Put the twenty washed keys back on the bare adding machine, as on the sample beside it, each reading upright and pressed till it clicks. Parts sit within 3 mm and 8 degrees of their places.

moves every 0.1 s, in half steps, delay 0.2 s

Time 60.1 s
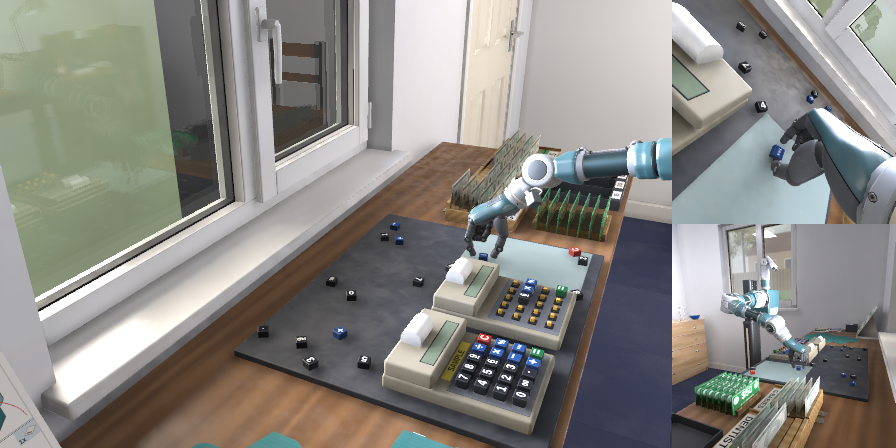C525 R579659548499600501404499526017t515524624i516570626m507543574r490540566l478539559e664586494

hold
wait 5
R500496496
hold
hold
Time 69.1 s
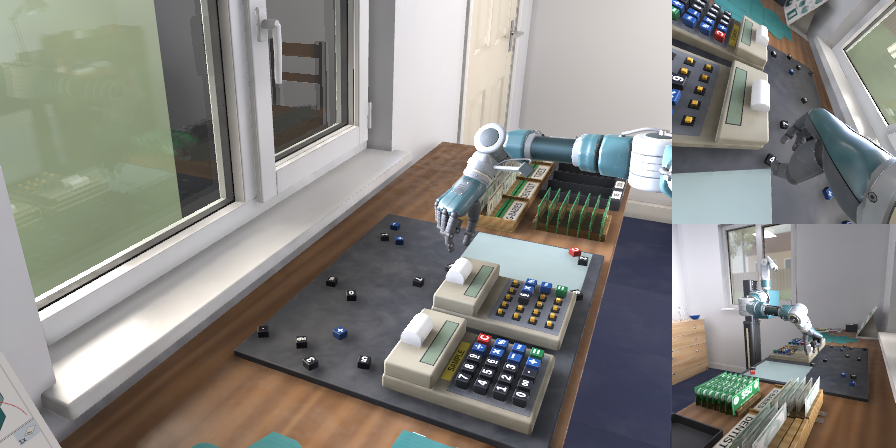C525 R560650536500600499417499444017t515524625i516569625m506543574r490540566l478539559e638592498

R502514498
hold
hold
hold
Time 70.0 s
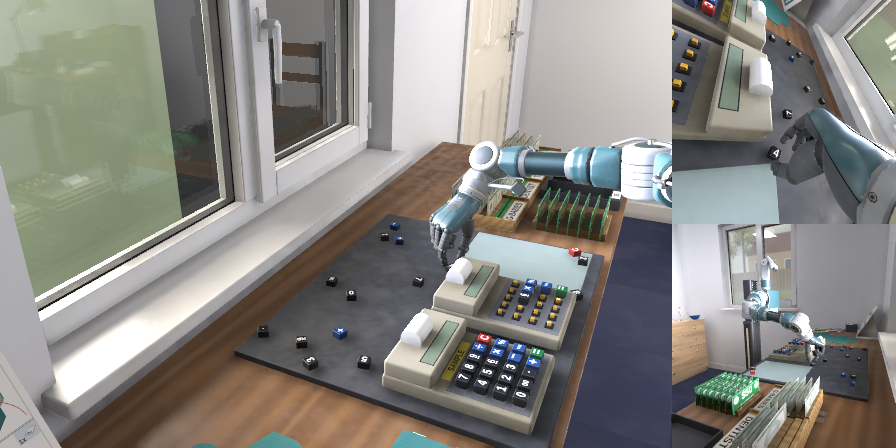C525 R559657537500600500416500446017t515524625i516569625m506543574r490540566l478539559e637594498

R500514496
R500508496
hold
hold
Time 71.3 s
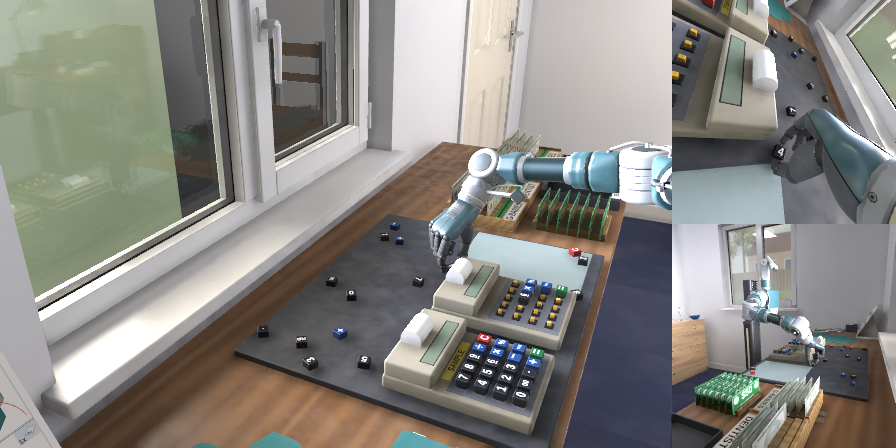C525 R559660537500600500416500446013t515527625i515568625m506543574r490540566l478539559e636595498

Rt500505500i500495500
Rt500505500i500495500
Rt501505498i501495498
Rt501510496i502490496m500500498r500501498l501501498
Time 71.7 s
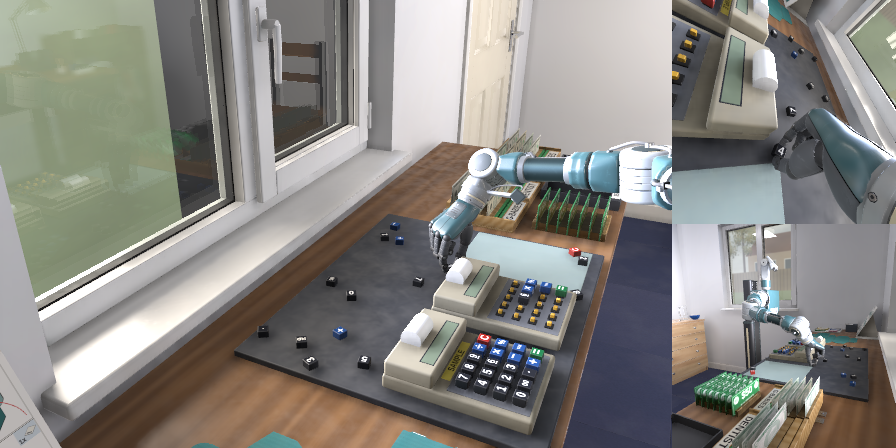C525 R559660536500600500416500446006t515532625i515564626m506543574r490540566l478539559e636595498

Rt501515495i502486495m500500497r500500497
Rm500500497l501501497
R500494496m500500497r500500497
R502488496m500500497r500500497l500500498
R502476496m500500497r500500497l500500498
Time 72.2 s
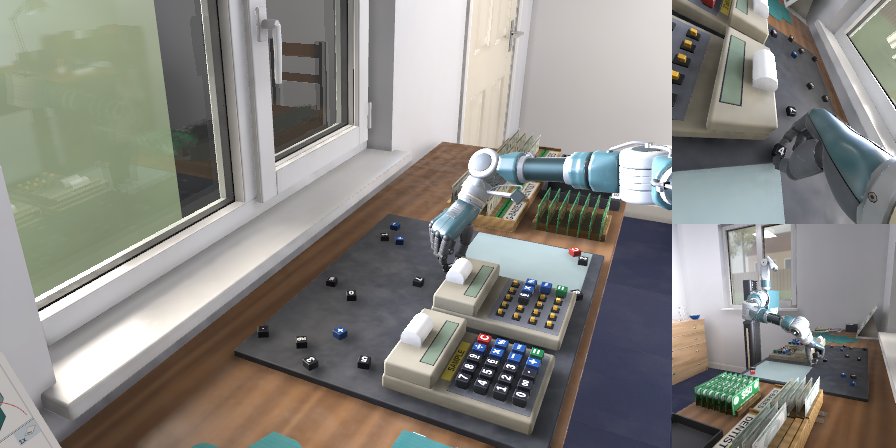C525 R559660537500600500416500446005t515533624i515563625m506543571r490540563l479540557e636595498

R502462496e504480502
R503440490500504500500m500500497r500501497l500501498
R507418481500510500500
R513408461500518500500
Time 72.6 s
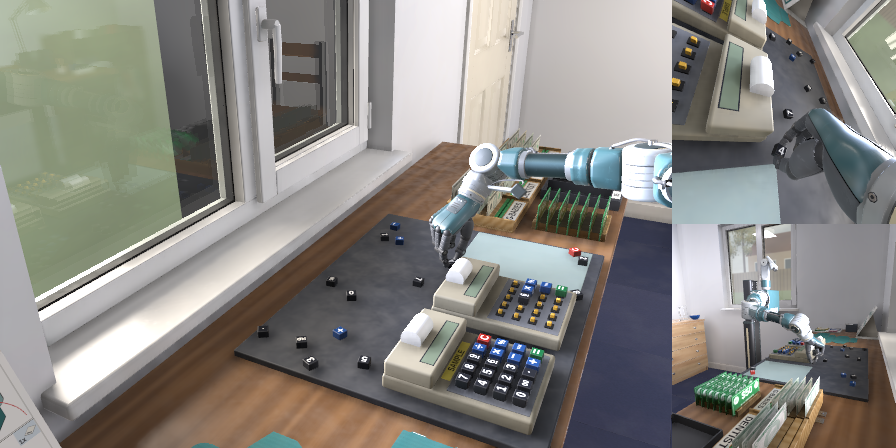C525 R559656536500600501416500446005t515533624i515563625m506543568r490540560l479540554e638593498

R519408438500530500500m500500497r500501498l500501498
R528426416500544500500
R534452397500554500500
R535480385498558500500t502513496m500501499r500501499
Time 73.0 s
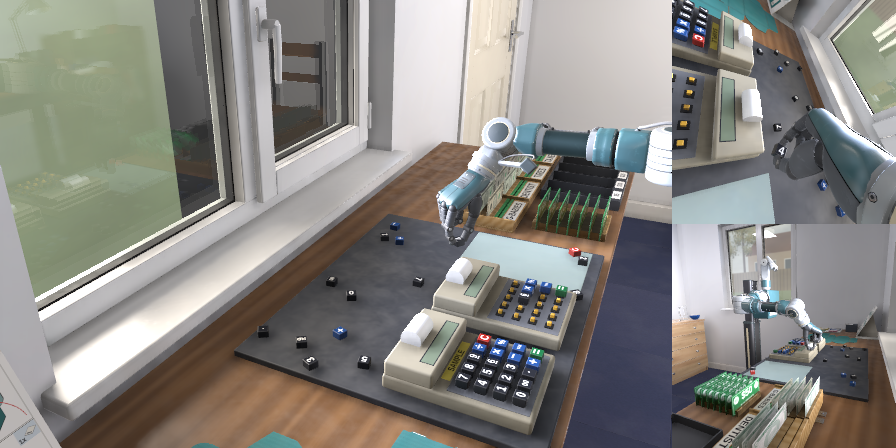C525 R562639529500600501409500458005t515533624i515563625m507543565r490541558l478541553e650586497

R535500379498560500500
R535520379498560500500
R535532383498560500500
R534540393498554500500
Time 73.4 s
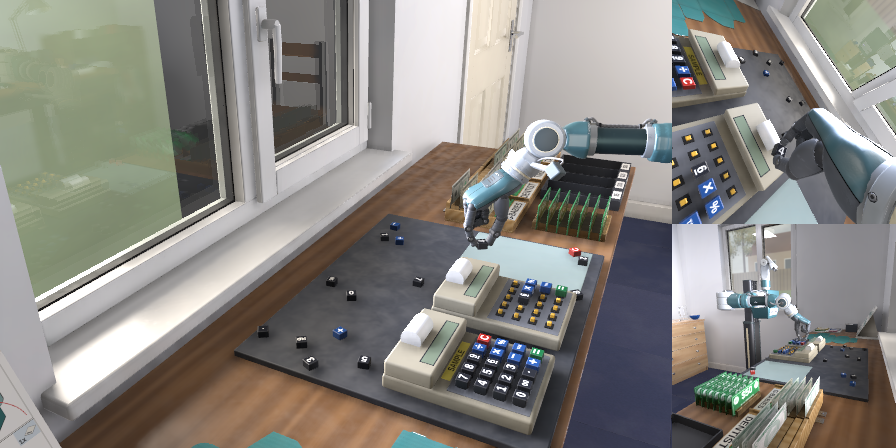C525 R569633508500600501400500496005t515533624i515563625m507544563r490542556l478542551e672582490

R529542407498548500500
R522540426500538500500
R514536447500528500500
R507528467500518500500
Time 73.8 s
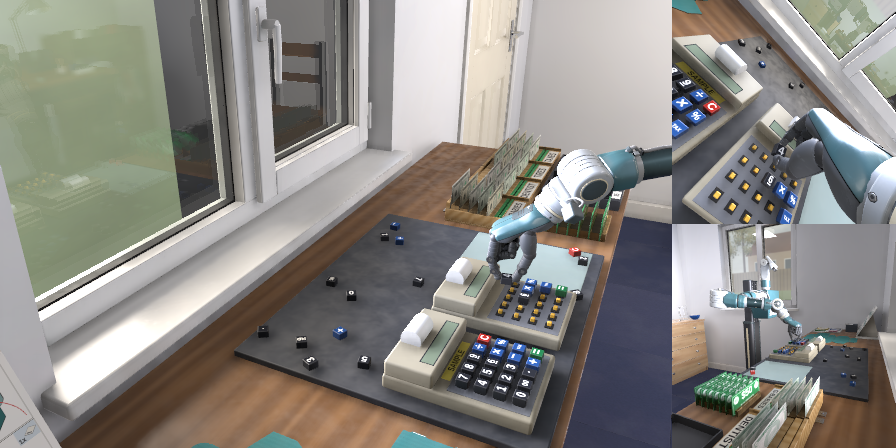C525 R576641486500600500406500534005t515533624i515563625m507544563r490542556l478542551e680579486

R505520484500510500500
R503510492
R502504496
hold
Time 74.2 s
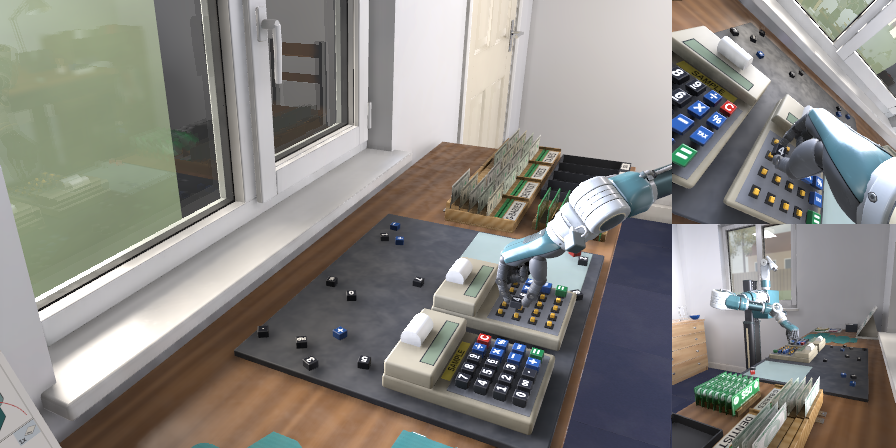C525 R578647479500600501412500547005t515533624i515563625m507544563r490542556l478542551e679580487

hold
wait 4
R502504496500502500500
R502508496
R502512496
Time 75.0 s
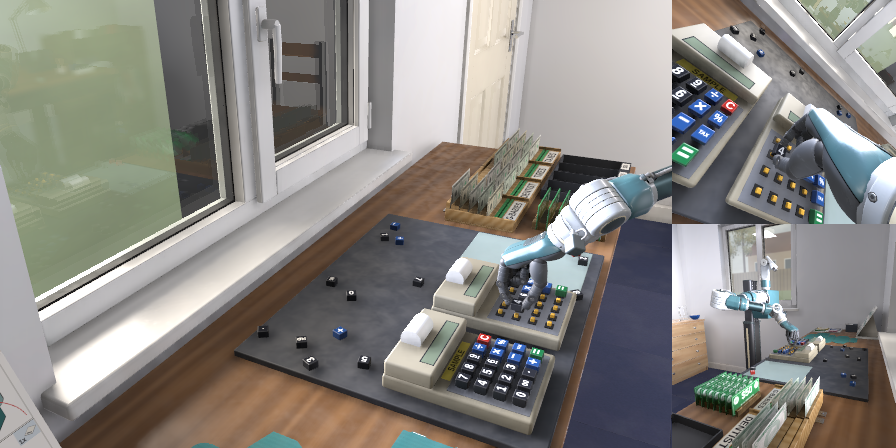C525 R578648479500600500412500548005t515533624i515563625m507544563r490542556l478542551e679580487

R500514498500500502500
R500512498
hold
R502502498
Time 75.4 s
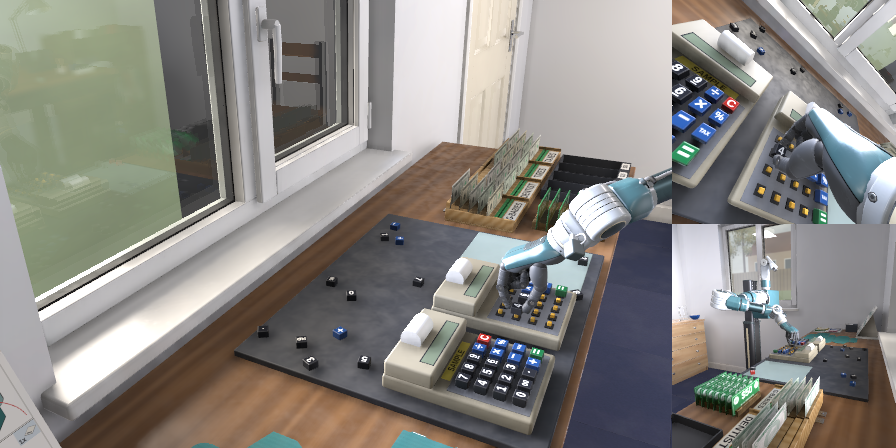C525 R578650478499600500412499548005t515533624i515563625m507544563r490542556l478542551e678581487

hold
hold
hold
hold
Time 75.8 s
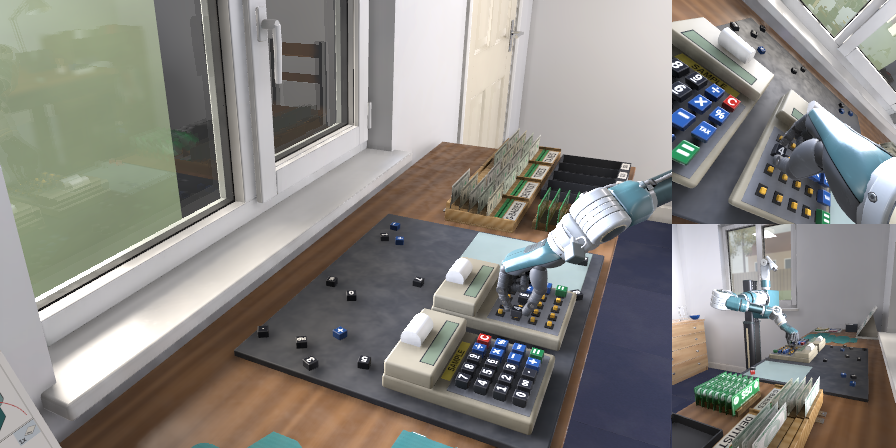C525 R579651479499600500412499548005t515533624i515563625m507544563r490542556l478542551e678581487

Rt500507498i501493498
Rt499500500i500499500
Rt500499500i500501500
Rt500499500i500502500
Rt501498500i500502500
Rt500497500i500503500
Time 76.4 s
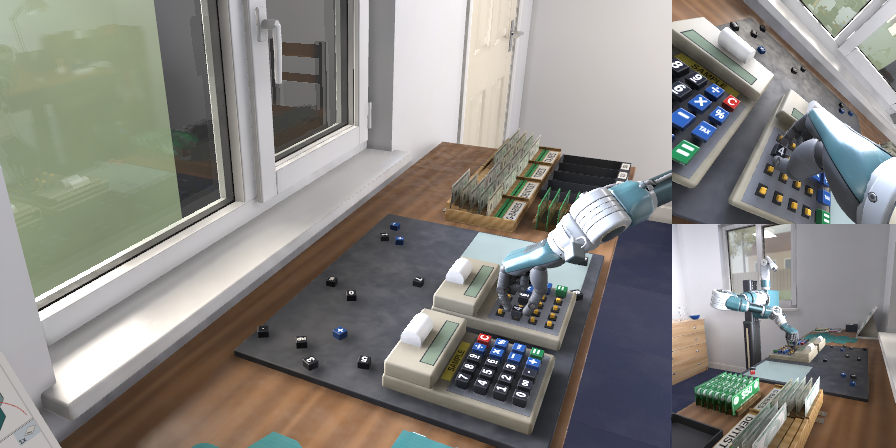C525 R579651479499600500412499548008t515531625i515565625m507544563r490542556l478542551e678581487

Rt500493500i500505500m500499504r500500503l501498502
Ri500503500m500499506r500499504l501498503
Rt500496500i500501500m500500506r500497505l500498506
Rm500500506r500499505l500499505
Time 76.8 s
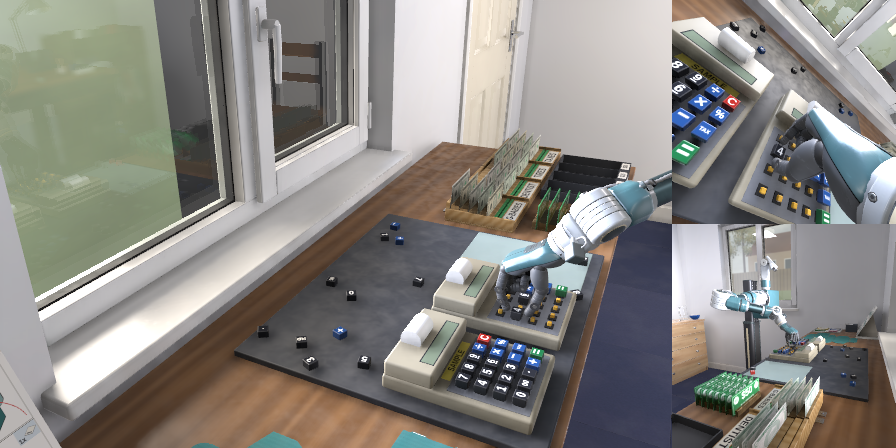C525 R578651479499600500412499548015t515527625i515569625m507544565r490542558l478540552e678581487

R500494496m500500502r500500504
R500482496m500500502r500501503l501500502
R492472497498502500500m500500502r500500502l501500502
R478468498498506500500r500500502
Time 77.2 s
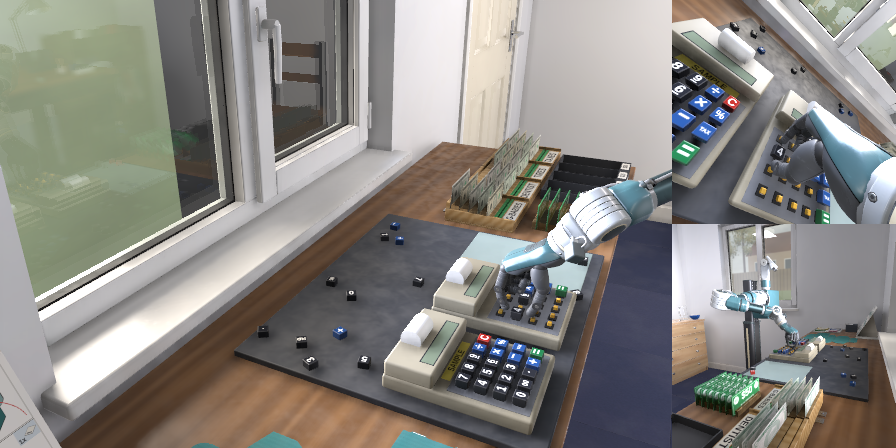C525 R578650478499600500412499548017t515524625i515569625m507543571r490541564l478539558e678580487

R452470500496512502500m499500502
R422476500494518504500m499500502
R398484500492524505500e389528547
R384488501492528505500e371526542
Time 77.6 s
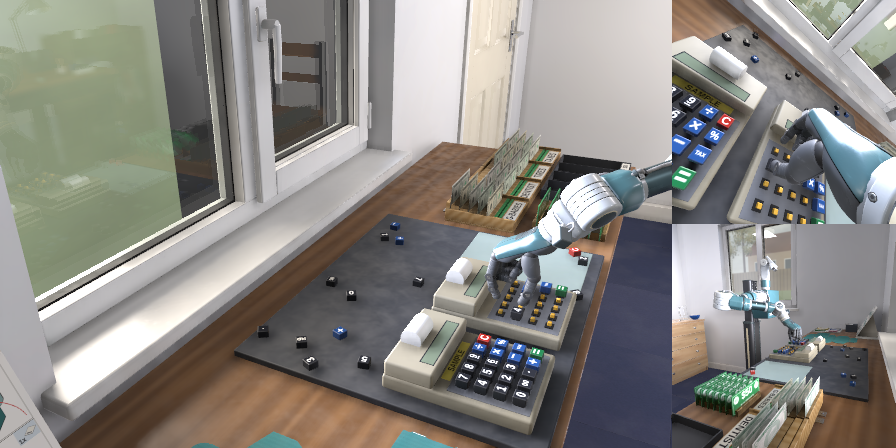C525 R572644478498600498416500554017t515524625i515569625m506543573r490541566l479539560e674582489

R378492499494530506500e366522532
R377496498495530508500
R377498498495530508500
R378502499493530509500
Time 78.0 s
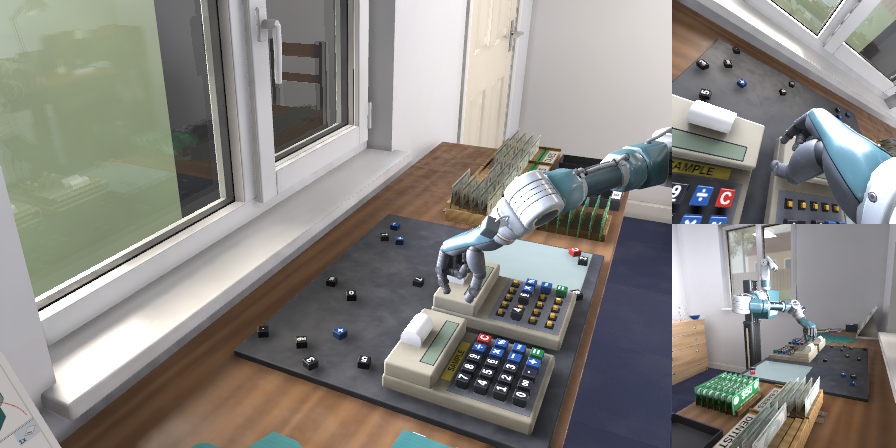C525 R547642479494600493428500569017t515524625i515569625m506543574r490541566l479539560e649587497

R378504499493532509500e377520488
R380506499495532510500e382516479
R380508499497530510500e385514471
R380510499497530510500
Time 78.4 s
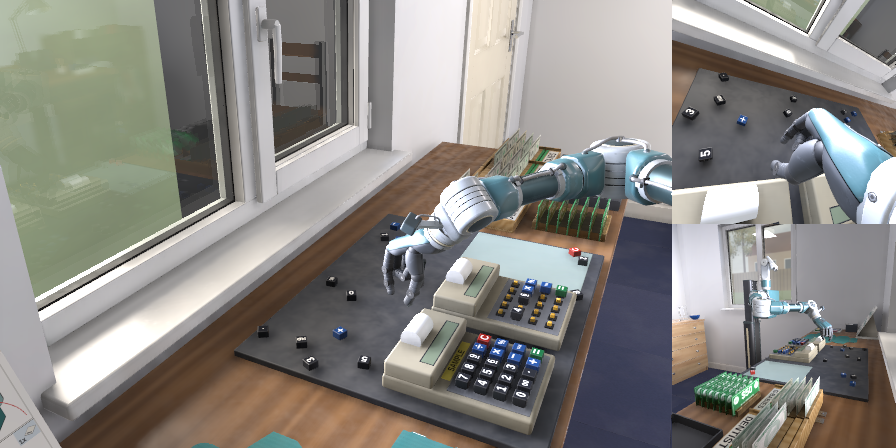C525 R522643479486599490445501583017t515524625i515569625m506543574r490541566l479539560e622592497

R380512499497530510500
R380516499497530512500
R379520497499530512500
R380522499499530512500e391514418
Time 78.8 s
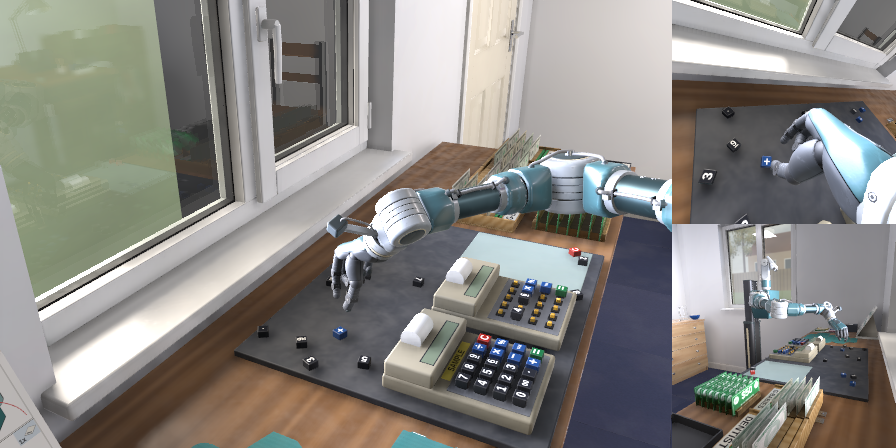C525 R496645479478597490463501593017t515524625i515569625m506543574r490541566l479539560e598596489

R390526499499528510500e397510410
R404528499501524510500e408510405
R428532500501518508500
R456530499502512506500
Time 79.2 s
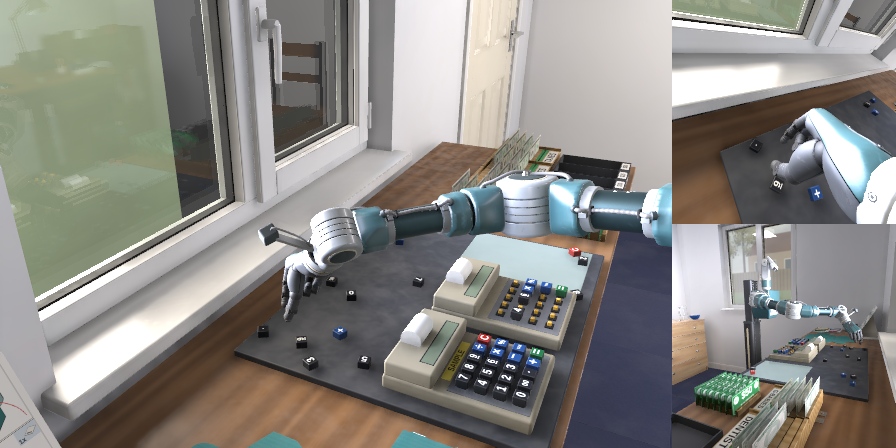C525 R472650479470595494483501599017t515524625i515569625m506543574r490541566l479539560e576599473

R480522502502506504500
hold
R500500500
hold
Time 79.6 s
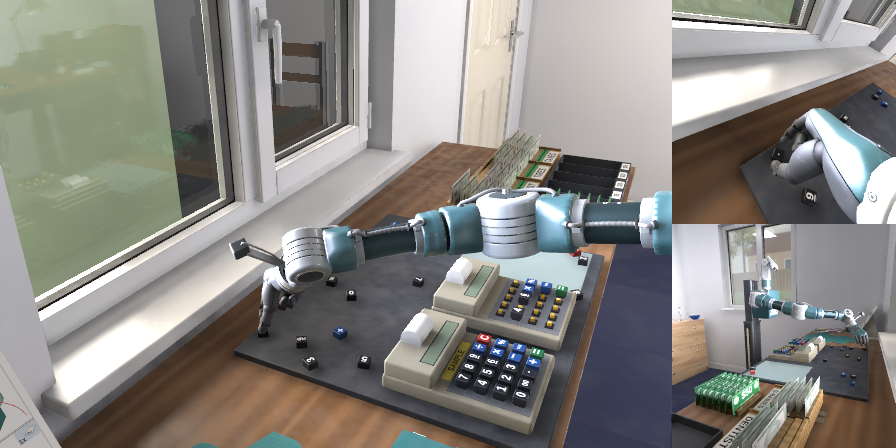C525 R463656479466594496491500600017t515524625i515569625m506543574r490541566l479539560e566601460

R502500498
hold
hold
hold
R502504498
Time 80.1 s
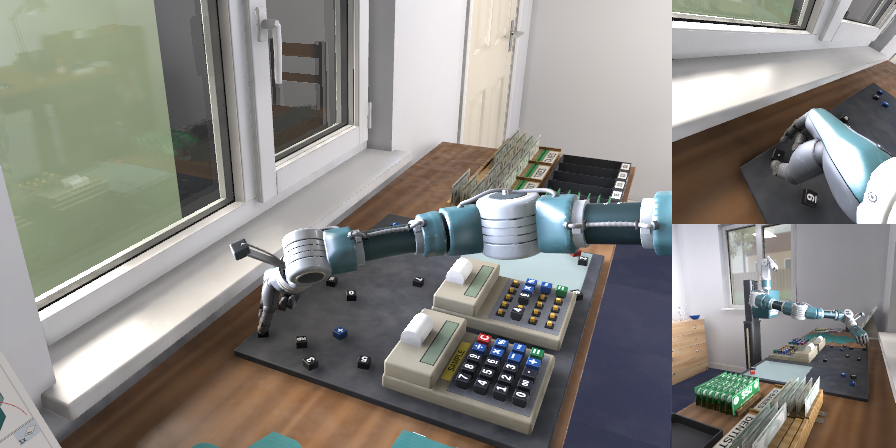C525 R463656479466594497490500600017t515524625i515569625m506543574r490541566l479539560e566601459

R502510500
R502516498
R504516498
R504514498
R502508498
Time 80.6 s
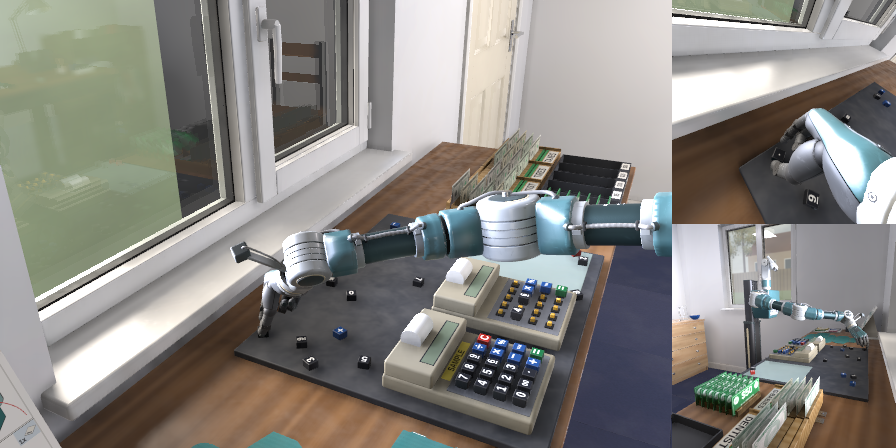C525 R463658479466594497490500600017t515524625i515569625m506543574r490541566l479539560e566602459

hold
hold
hold
hold
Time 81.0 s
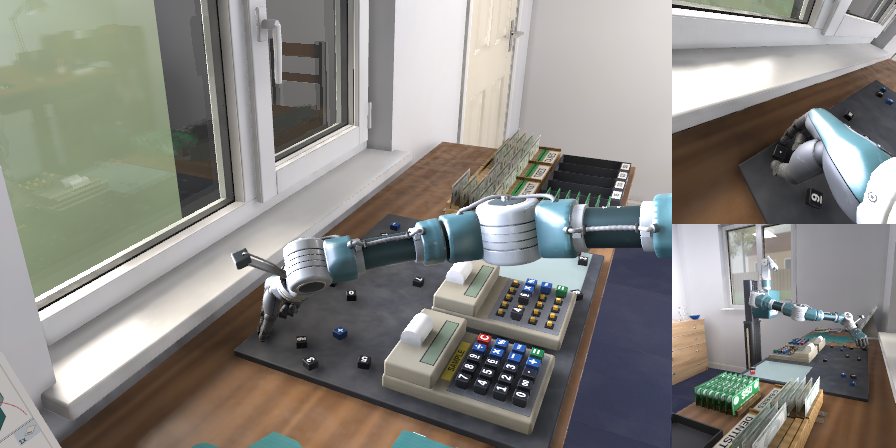C525 R463660479466594497490500600017t515524625i515569625m506543574r490541566l479539560e566603458

R502498498
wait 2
Rt500506500i500496500
hold
Rt500506500i500495500
Rt500505500i500495500
Rt500505500i500495500
Rt500503500i500497500
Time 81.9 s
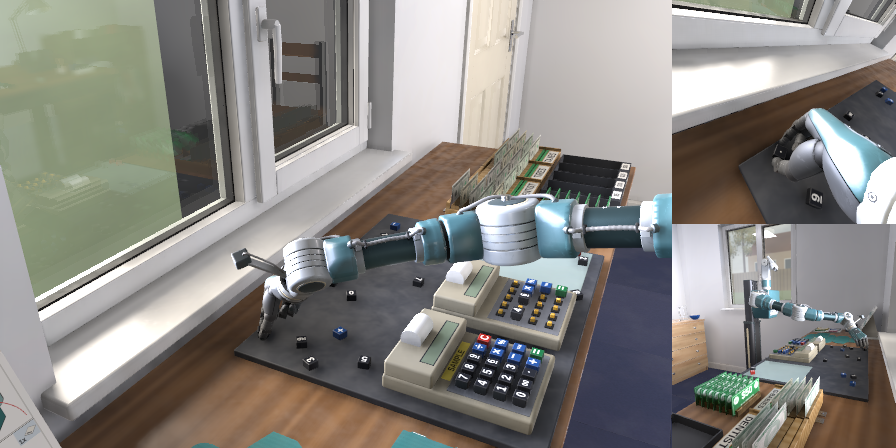C525 R463660479466594497490500600009t515530625i515565625m506543574r490541566l479539560e566603458

Rt501505498i501495498m500500499l500500499
Rt501510496i501490496m500500497r500500497l500500498
Rt501515495i502486495l501500497
Rm500500497r500500497
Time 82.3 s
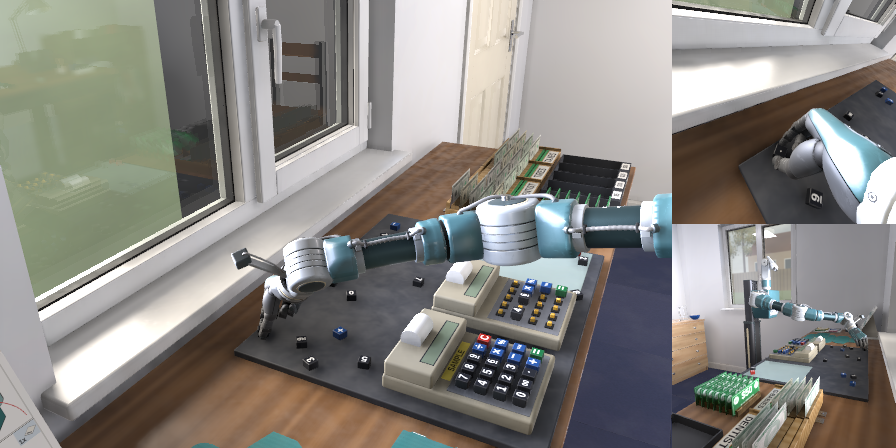C525 R463660479466594497490500600006t515532624i516563625m506543573r490541565l479539559e566603458

R502494498t501514496m500500497r500500497l501500497
R502490498m500500497
R508482499500494500500m500500497r500500497l500500498
R522478498500482500500m500500497r500500497l500500498
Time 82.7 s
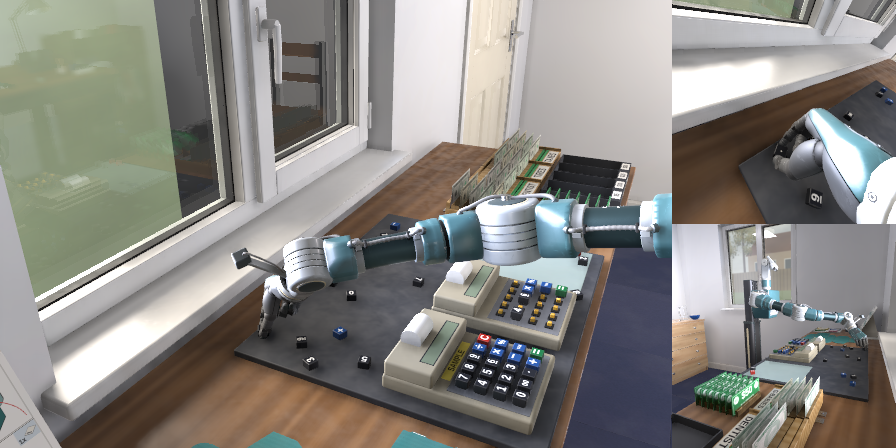C525 R463659479466594497490500600005t515533624i516563625m506543569r490540561l479539555e566603459

R540476503500468500500
R558476503500452500500m500500497r499501497l500501498e582492594
R573476504500438500500e604488600
R581476504500428500500e609486592
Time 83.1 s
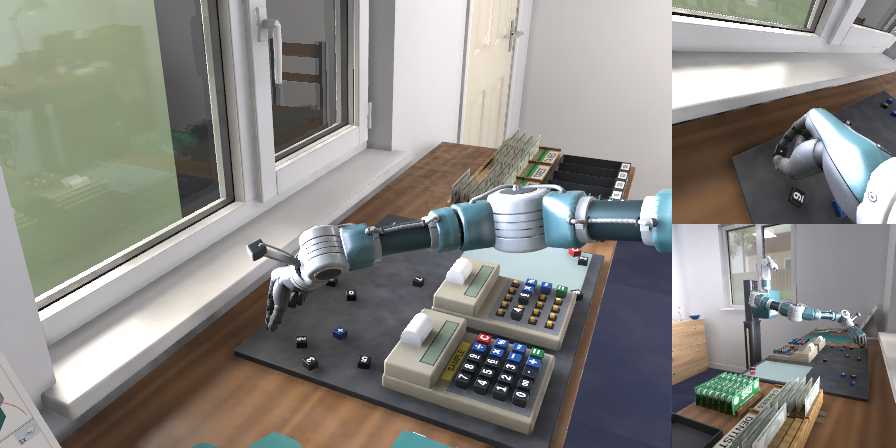C525 R468656479467594492475500597005t515533624i516563625m506543566r491540559l479539553e572602467

R584478501500424500500m500501498r500501499l500501499e612486578
R584478501500424500500e607484562
R582482502498424500500e594482547
R583482504498424498500m500501499r500501499l500501499
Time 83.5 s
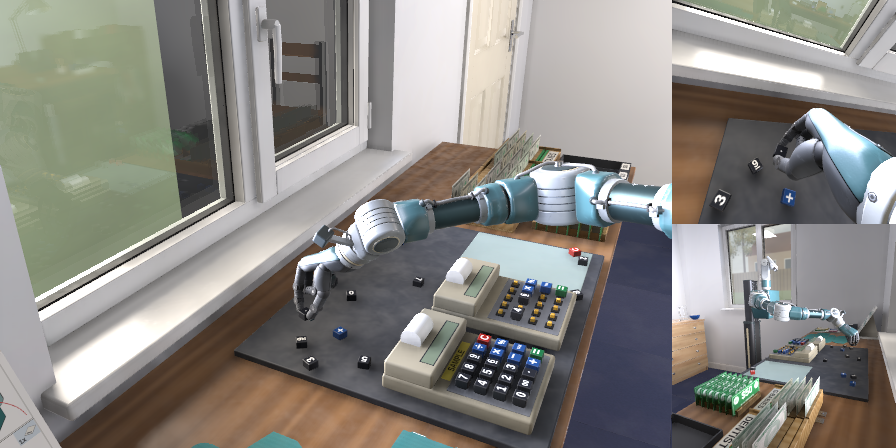C525 R485651480475594478432499573005t515533624i516563625m506544564r490542557l478541552e594600486

R583482504498424500500
R580482502500424500500
R580486502500424500500
R580484502498422500500
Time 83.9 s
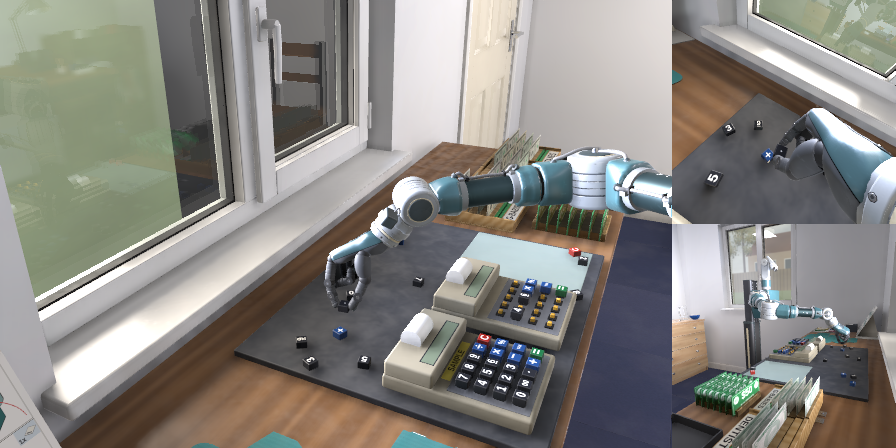C525 R503648481490594468404500528006t515533624i516563625m506545562r490542556l478542551e612596494

R582484500498422500500
R582484500498422500500
R582488500498424500500
R582488498498424500500
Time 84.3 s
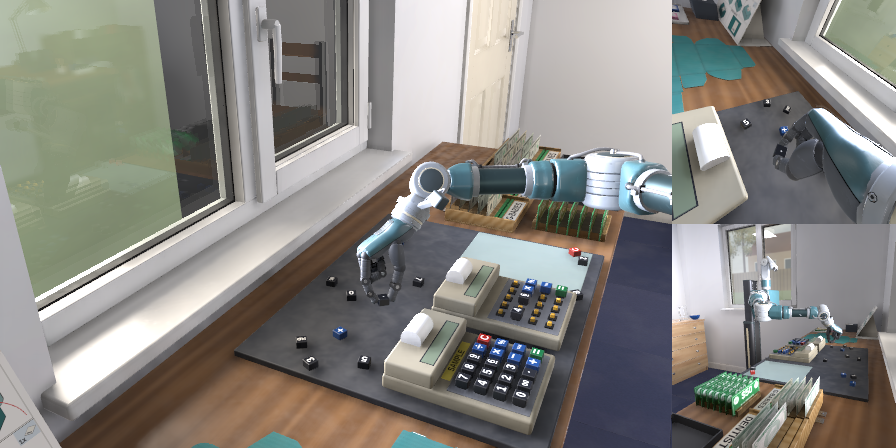C525 R520645481508594468403500475006t515533624i516563625m506545562r490543556l478542551e620598496

R582490498500422498500e490496499
R582490498500422498500e486488501
R582490498500424498500
R584490497500424498500
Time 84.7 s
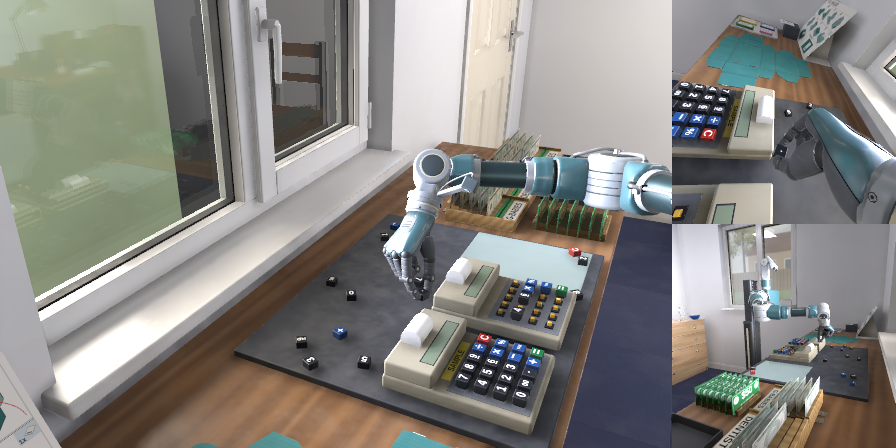C525 R537643482523594477429500429006t515533624i516563625m506545562r490543556l478542551e621598496

R584490497500424498500
R584492495500424498500
R586494495500424498500
R586496497500422498500e518484505
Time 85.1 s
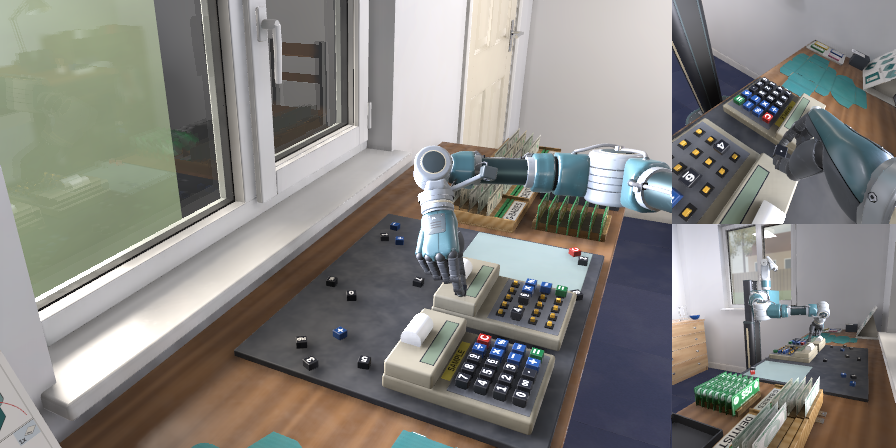C525 R557641483532595495481501402006t515533624i516563625m506545562r490543556l478542551e622596497

R586496497500422498500e525464508
R586496497500424498500e527456508
R588500497500424498500e537452507
R588504497500424498500e539454505
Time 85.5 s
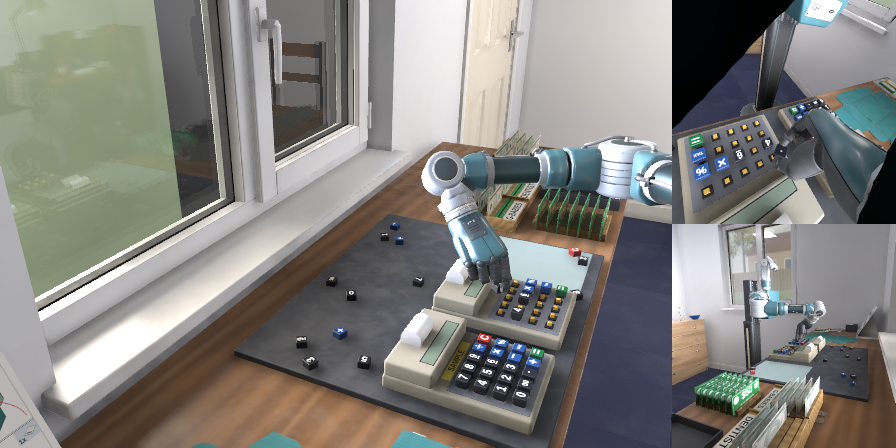C525 R572641483531594510529501404006t515533624i516563625m506545562r490543556l478542551e626593498

R584510497500428498500e542460505
R574512498500436498500e540468501
R562518497500448498500
R546522498500460498500
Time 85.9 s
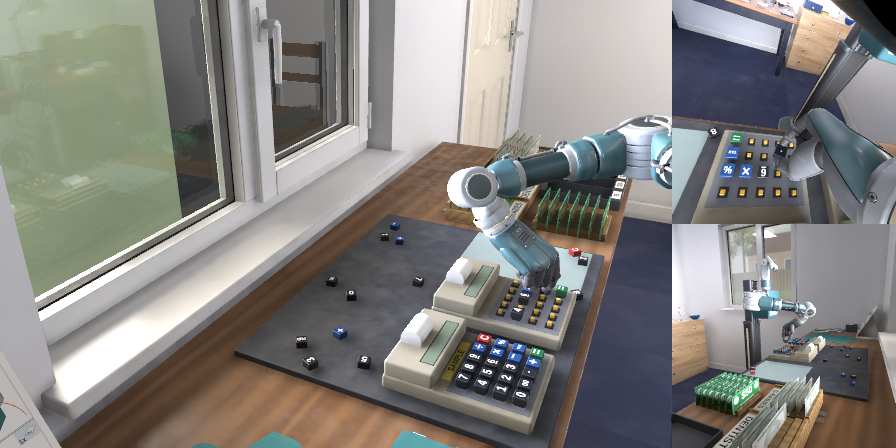C525 R591643484521594526576501435006t515533624i516563625m506545562r490543556l478542551e636582499

R530526498500474498500
R516518499500488500500
R506510498
hold
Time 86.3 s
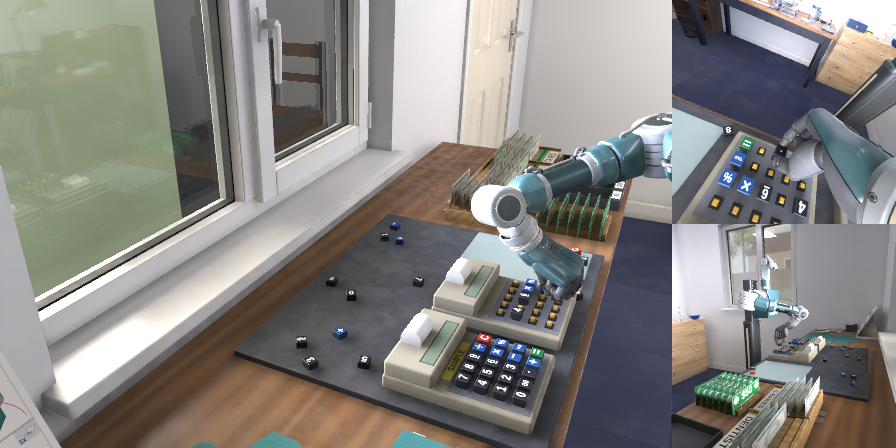C525 R598647484516594530587500451006t515533624i516563625m506545562r490543556l478542551e640583499

hold
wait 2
Rt503514496
hold
hold
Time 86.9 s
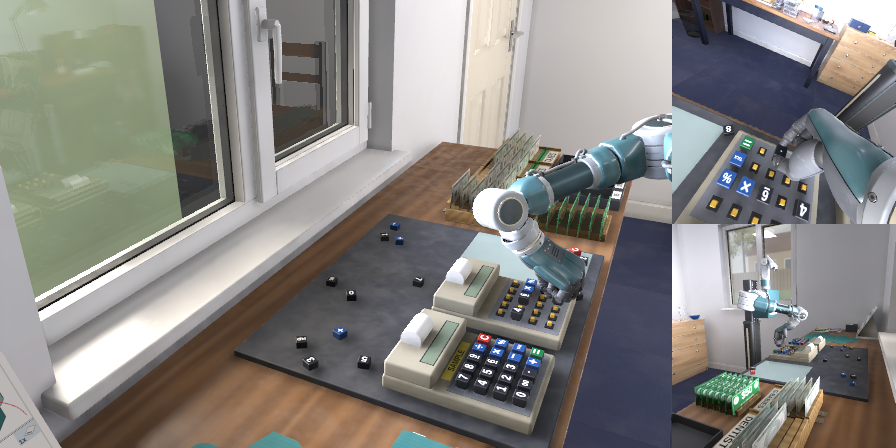C525 R598648484516594530588501452006t515533624i516563625m506545562r490543556l478542551e641583499

R500500500498500502500
R498502502494500504500
R500506500494500504500e502488502
R500508500496500502500
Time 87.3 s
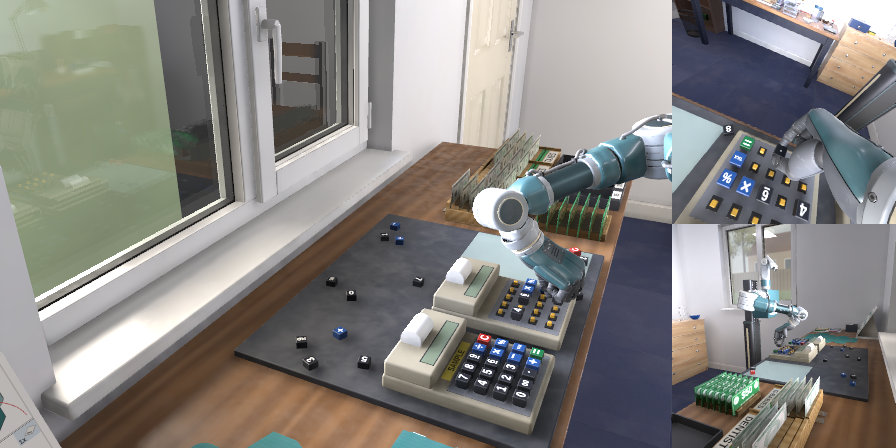C525 R598648484515594529588501452006t516533624i516563625m506545562r490543556l478542551e641583499

R500510498t501514495
R500512498
R500508498
R500504498
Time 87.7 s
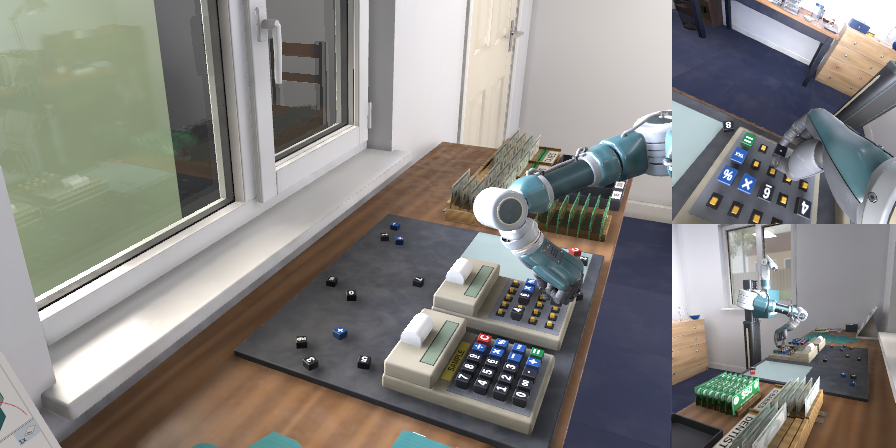C525 R597650484513596526588501452006t516533624i516563625m506545562r490543556l478542551e641582499

hold
Rt500513496
hold
hold
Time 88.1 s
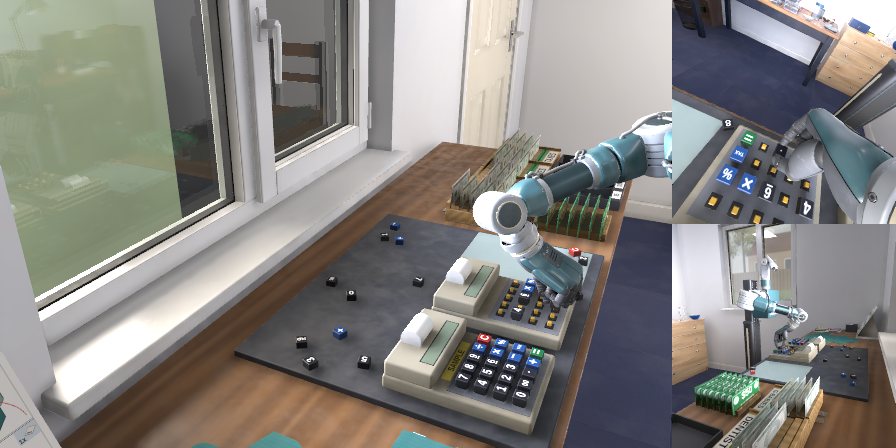C525 R597651484513596526588501452006t516533624i516563625m506545562r490543556l478542551e641582499

hold
Rt501507498i501493498
Rt501500500i500499500
Rt500499500i500501500
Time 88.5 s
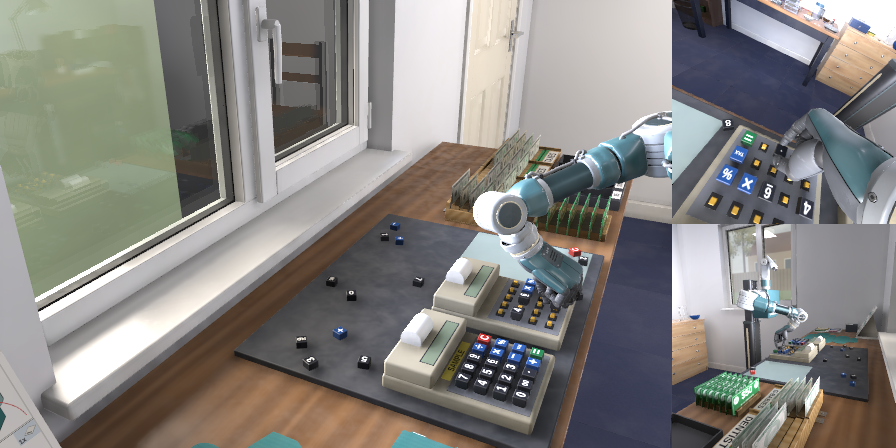C525 R597651484513596526588501452006t515533624i515563625m506545562r490543556l478542551e641582499

Rt500498500i500501500
R502500498t500498500i500502500
Rt500497500i500502500
Rt500495500i500505500m500499504r500500503l500499503
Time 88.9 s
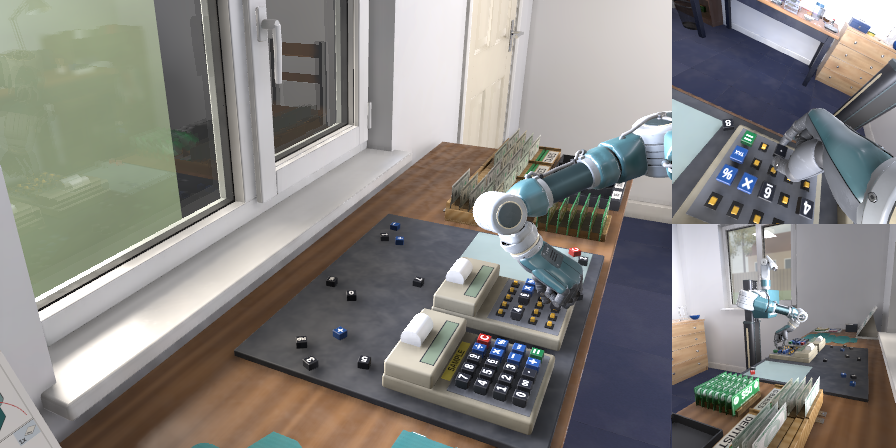C525 R597651484513596526588501452009t515531624i515565625m506545562r490543556l478542551e641582499

Rt500495500i500503500m500499506r500499504
Rm500500506r500498507l501498506
Rt500498500m500500506l500499503
R500492496m500501504r500500504l500500503
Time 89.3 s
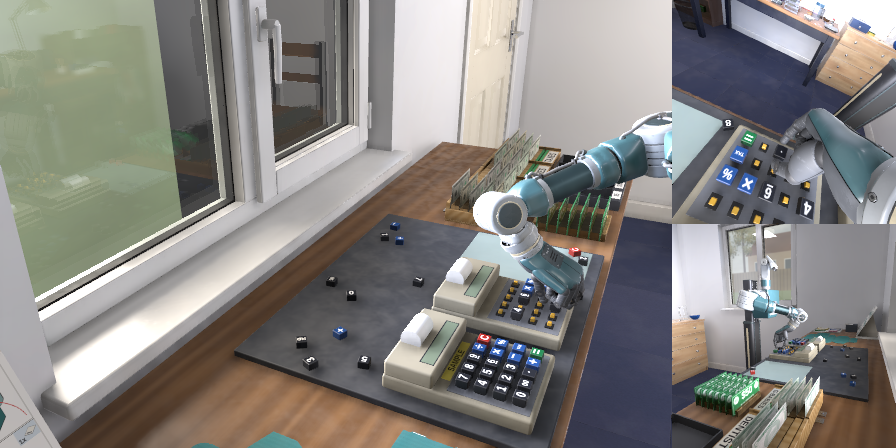C525 R598651485513596526588501452016t515526624i515569625m506544567r490542559l478541553e641582499

R500482496m500500502r500500502l500500502
R494472500500506500500m500500502r500500502
R482466503498516500500
R461466509496530502500r500500502l501500501
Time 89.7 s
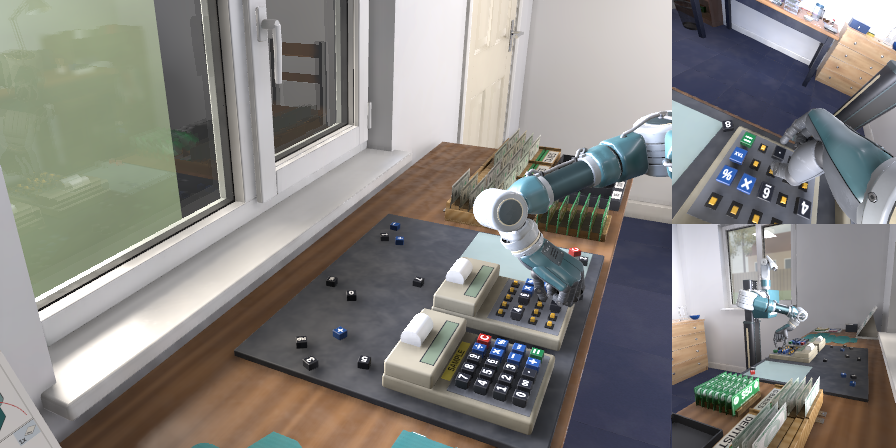C525 R597649484513596526588501452017t515525624i515569625m506545571r490541564l478540558e641582499

R439468515496546502500m500500502
R423472522496560504500
R414476525494568506500m500499501l500499501
R412480525497572508500e456492497
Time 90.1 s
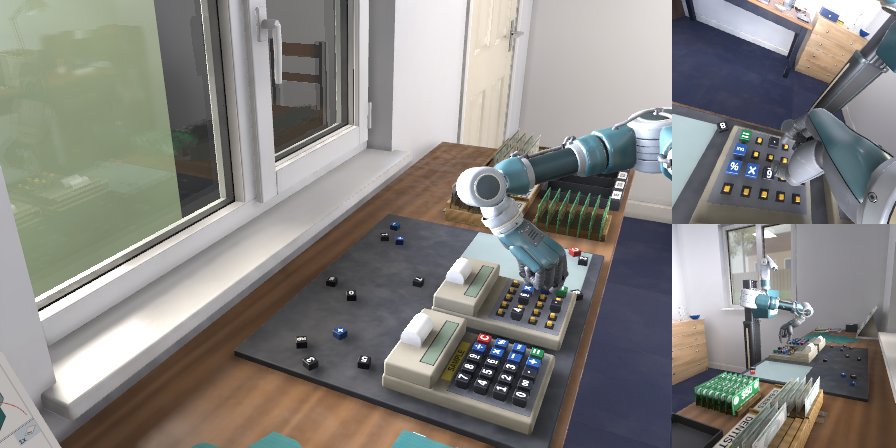C525 R588643487518596520572500431017t515525624i515569625m506544574r490541566l479540559e638580499

R410484523497574508500e454490498
R410488525499574508500
R412492525499574508500
R414496525501572510500
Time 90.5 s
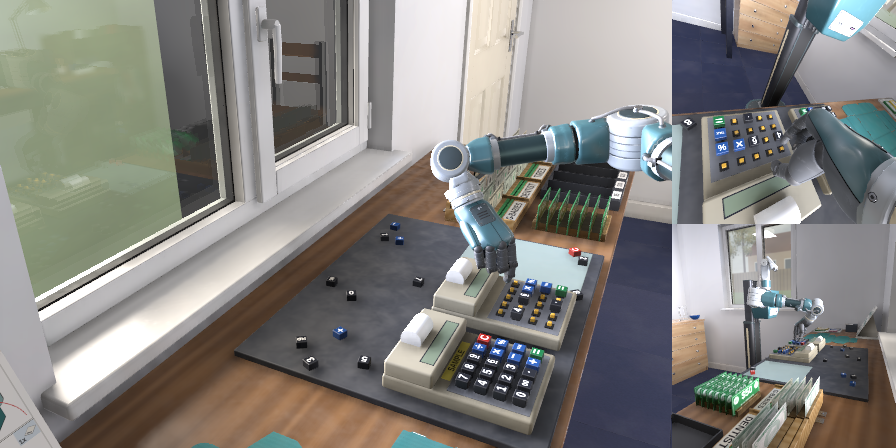C525 R569639492520598506529500404016t515525624i515569625m506543574r490541566l479539560e628579499

R412496523503572510500
R412500523503574510500e478504498
R412502523505574510500e484498497
R412506523507574510500
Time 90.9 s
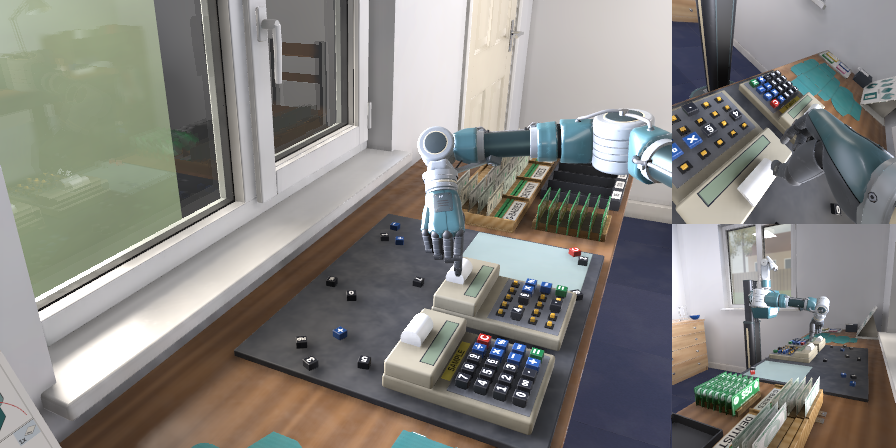C525 R551638497515599496478500403016t515525624i515569625m506543574r490541566l479539560e622580498

R412508523507574508500
R411512521507574508500
R411516521509574507500
R411522521511574507500e475494494
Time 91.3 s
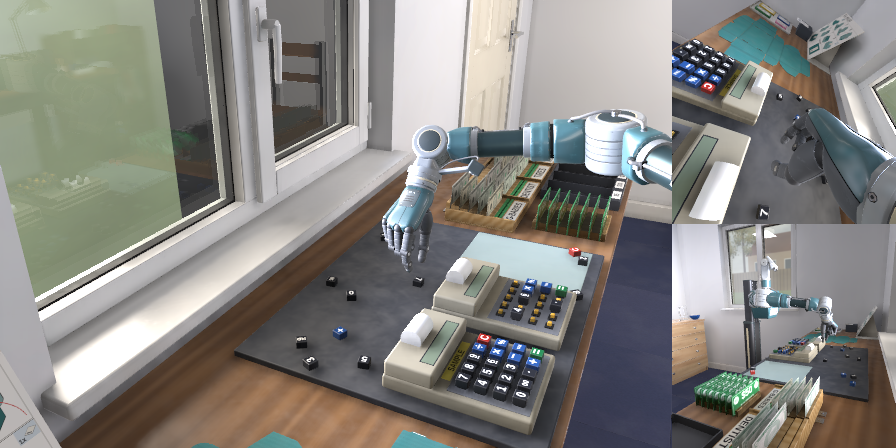C525 R532639502507599493432500427016t515525624i515569625m506543574r490541566l479539560e619580497

R411530519510574505500
R417540516510568505500
R429554514508558503500
R451558510506542502500
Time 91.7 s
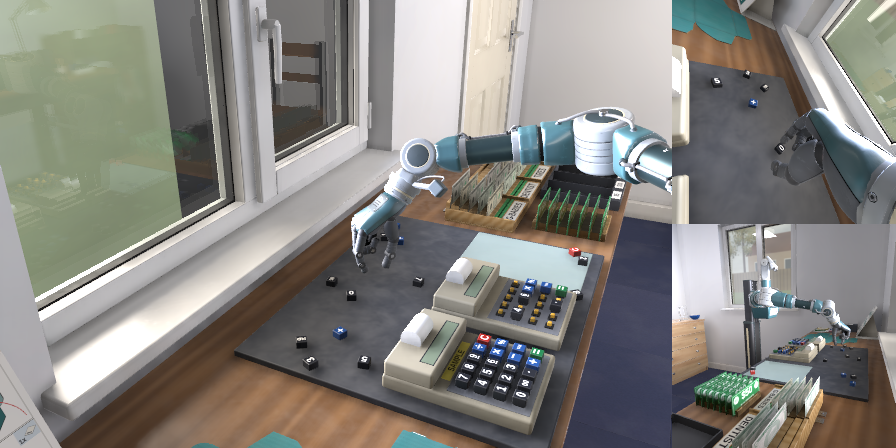C525 R513644507501600496404500471016t515525624i515569625m506543574r490541566l479539560e613579496

R472552504506524502500
R492534499504510502500
R500514498
R502502496
